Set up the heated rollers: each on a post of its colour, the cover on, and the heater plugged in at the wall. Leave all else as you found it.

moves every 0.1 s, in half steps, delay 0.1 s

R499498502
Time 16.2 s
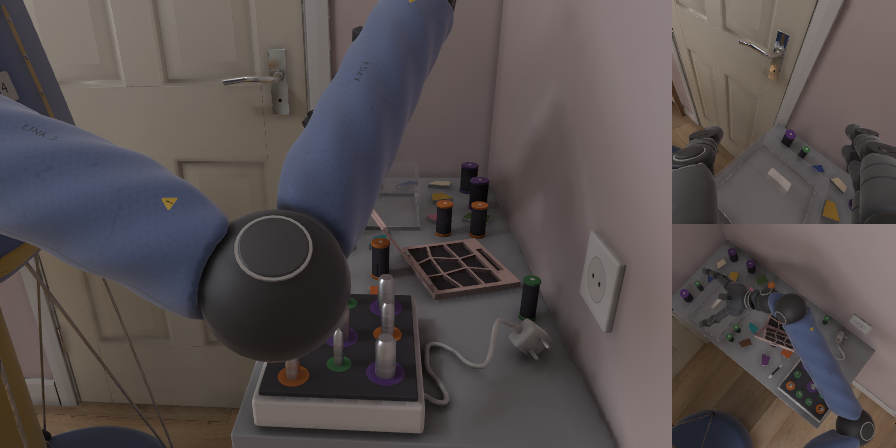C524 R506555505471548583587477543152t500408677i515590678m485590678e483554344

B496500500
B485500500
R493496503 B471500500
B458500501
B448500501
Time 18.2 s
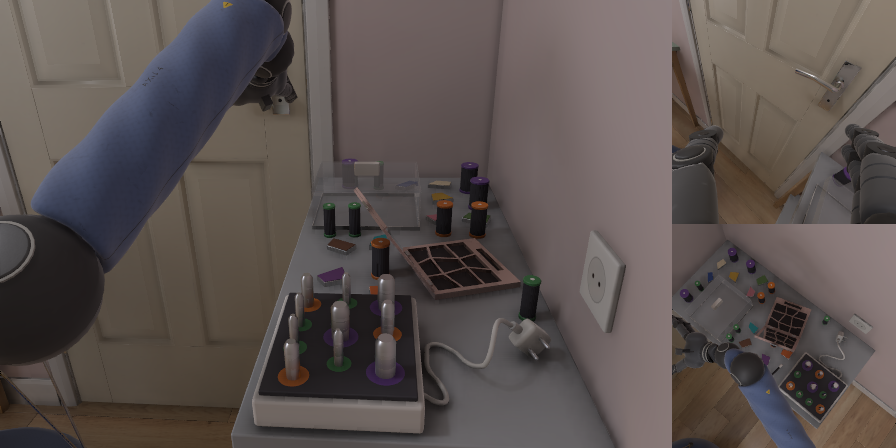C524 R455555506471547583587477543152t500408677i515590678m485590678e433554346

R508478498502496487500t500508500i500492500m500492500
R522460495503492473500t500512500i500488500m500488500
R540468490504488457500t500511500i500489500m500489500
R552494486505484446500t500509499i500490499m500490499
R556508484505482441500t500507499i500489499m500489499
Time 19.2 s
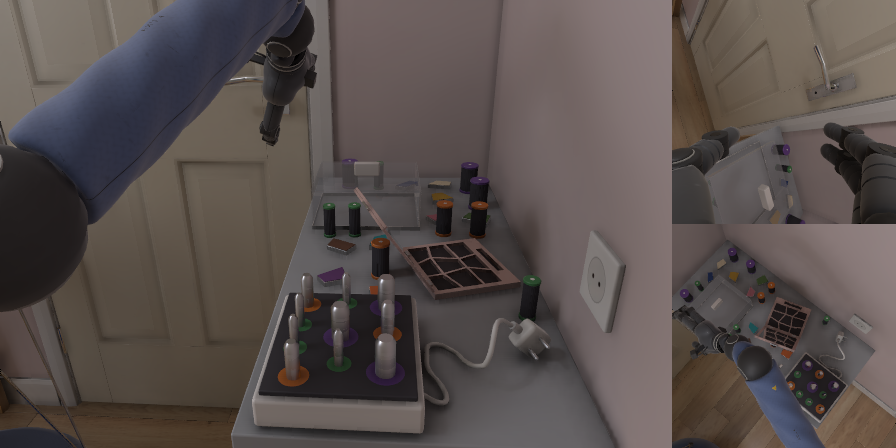C524 R477555500492558581527423558102t500433677i515558678m485558678e435536339

R540512490494478443500t500509500i500488500m500488500e498468484
R540510490492478442500t500509500i500488500m500488500
R540510490491476441500t500510500i500488500m500488500
R537510491488476442500t500510500i500488500m500488500
R537510491487476444500t500510500i500495500m500495500
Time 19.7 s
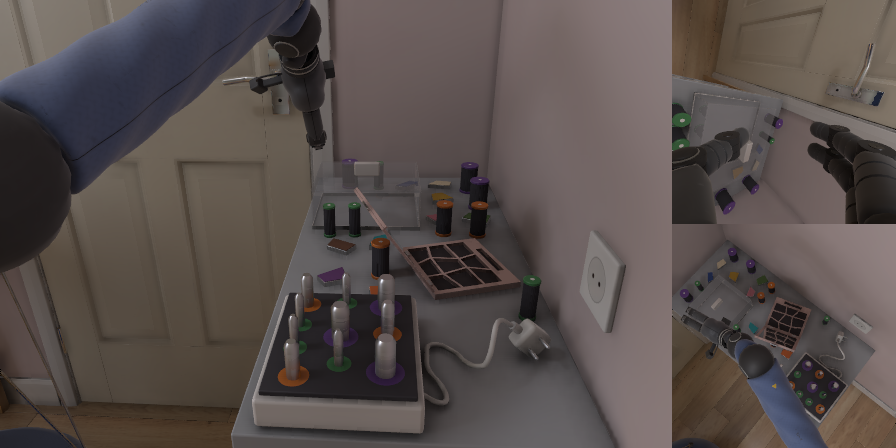C524 R489558497507564577473427563070t500447677i515540678m485540678e435528337

R535510490484474444500t500512500i500495500m500495500
R535508490483474446500t500512500i500496500m500496500
R537508491482474447500t500512500
R535510490480474446500t500508498i500492498m500492498e503466499
R534510491477474447500t500503500i500499500m500499500
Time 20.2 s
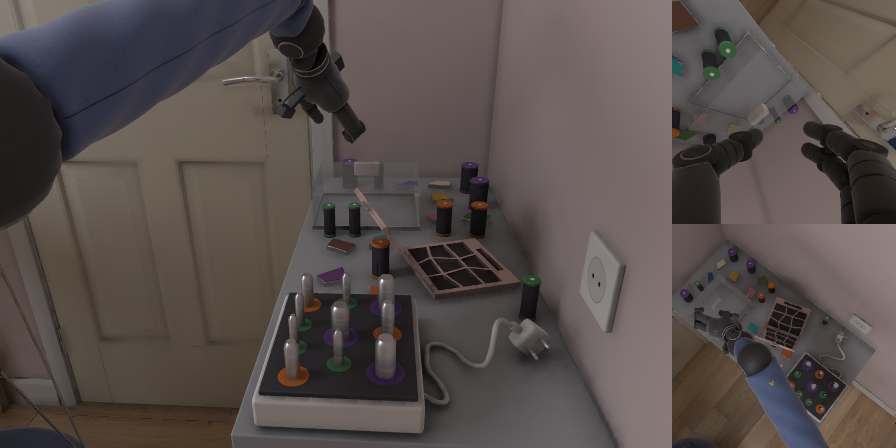C524 R499562494521568571429461558046t500464676i515533678m485533678e436519336

R534510491476472449500t500508498i500494499m500494499
R534510491475472450500t500500501i500503501m500503501
R536508493474472449500
R534510491472472451500t500497501
R533508493470472454500e503464509
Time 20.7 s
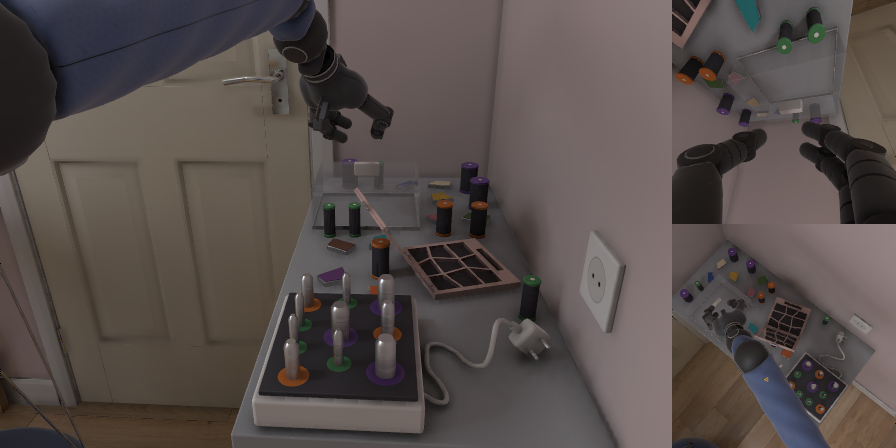C524 R510565491536569563409511539045t500465677i515533678m485533678e436511338

R533508493467472455500
R533508493466472454500
R534510491465472455500
R535512490464472457500
R536510493463472459500
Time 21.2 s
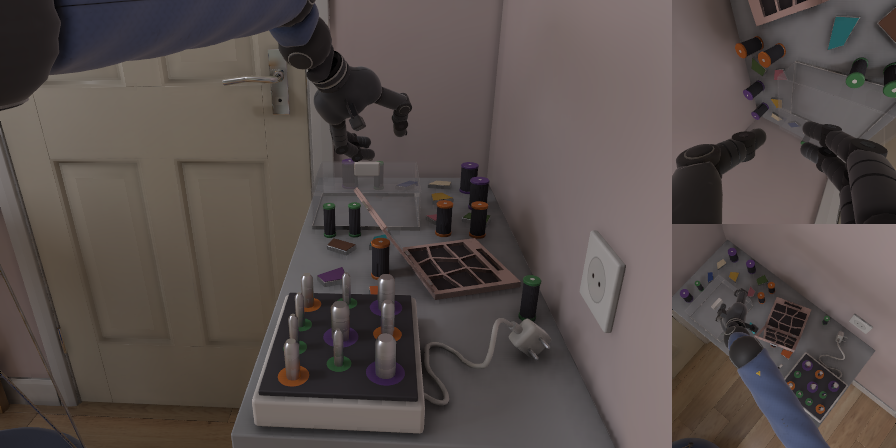C524 R520568488549570553417555504046t500465677i515533678m485533678e438502342

R536508493461472460500
R536510493459472461500e507462526
R537510491458472463500
R537512491456472464500
R539514492455472466500
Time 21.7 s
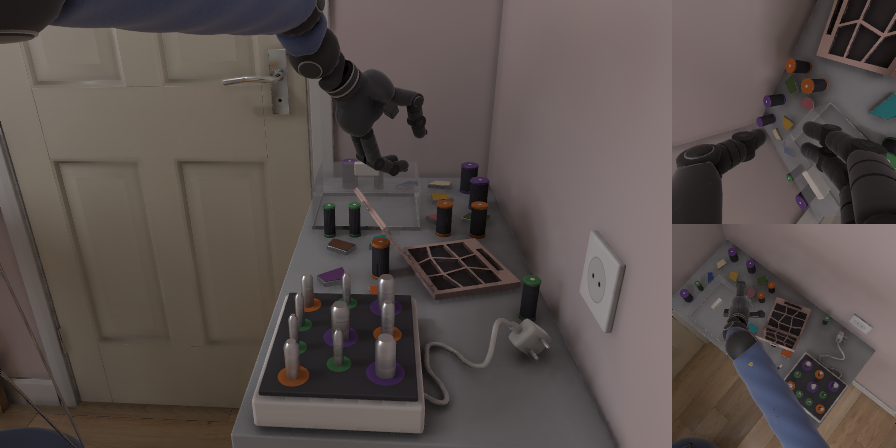C524 R531572485560568542445573460046t500465677i515533678m485533678e439492349

R540512490454472468500
R540510490453474467500
R540512490451474468500e509464549
R543512490449474472500
R545512489450476474500
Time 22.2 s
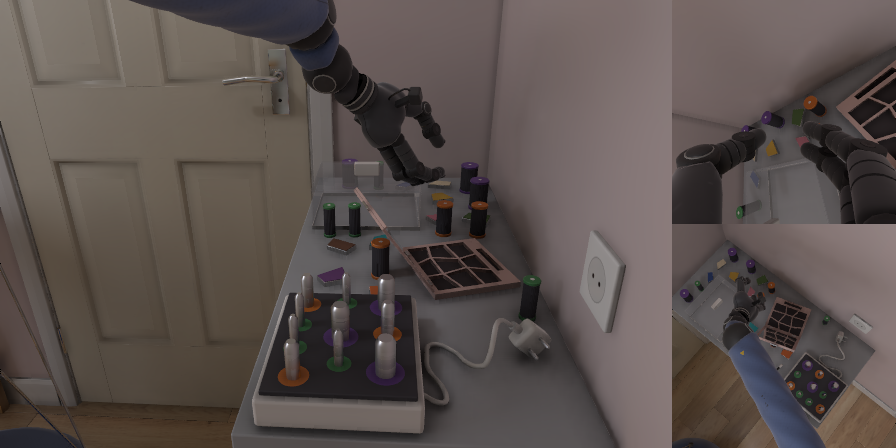C524 R543576482570565530480558421046t500465677i515533678m485533678e441482361

R545514489450476474500
R548516489447476475500
R552518486446476477500
R550524490447478479500
R539532492456482483500
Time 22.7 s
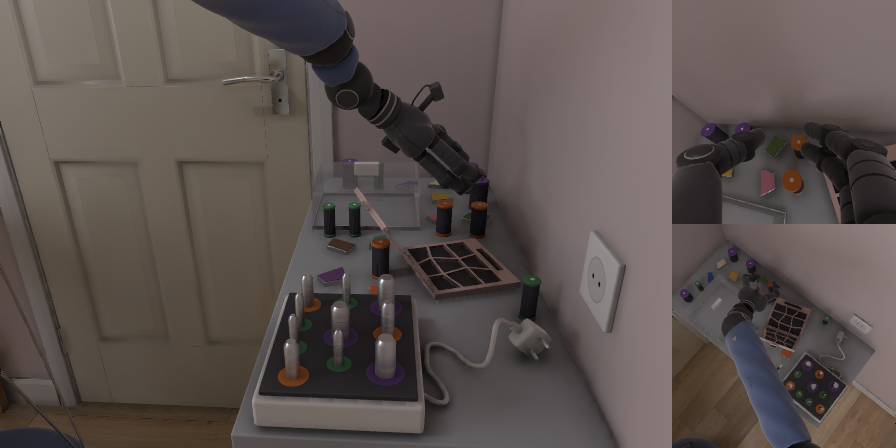C524 R557581478579559517509516402046t500465677i515533678m485533678e443475377

R524536496467488488500e511522545
R509524497482494495500e508522524
R500508500494498498500e505516510
Re503510502
hold
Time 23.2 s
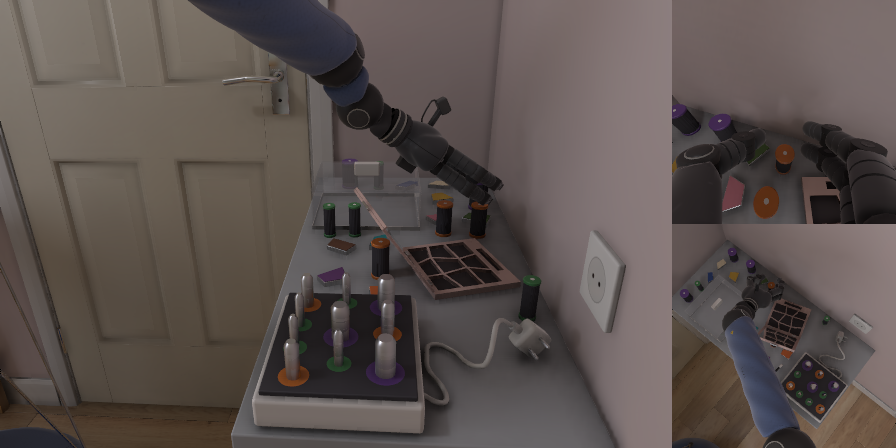C524 R560586477581557513516500401046t500465677i515533678m485533678e444477383

R499500502
R496518499
R492534497t500504500i500496500m500496500e510542492
R494546498500502500500t500503500i500498500m500498500e510552492
R497548501t500503500i500497500m500497500
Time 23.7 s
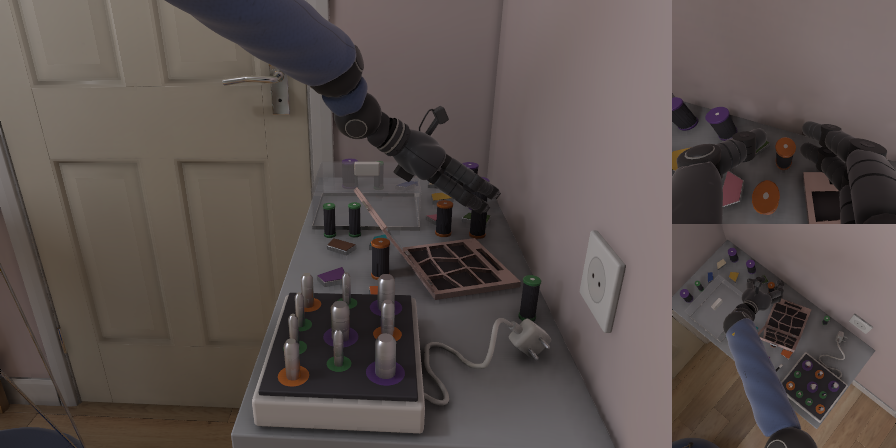C524 R559592476581558513516500401042t500467677i515532678m485532678e445480382

R498538503t500503499i500498499m500498499
R496526502t500506499i500495499m500495499
R496514502t500502500i500499500m500499500
Rt500504499i500497499m500497499
Rt500497501i500501501m500501501
